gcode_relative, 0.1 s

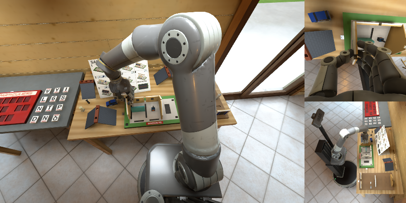R 443 331 178, 0 -11 -99, 12 -99 11, 4, tips 0 -15 175, 30 12 178, 0 12 178, -30 12 178. Base. Head 1 57. Camera 11 159 810, 55 1 -83, 2 -100 0

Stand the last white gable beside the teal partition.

G91 G1 X-0.2 Y0.3 Z-10.9 A0.0 B0.0 C0.0 S0.0
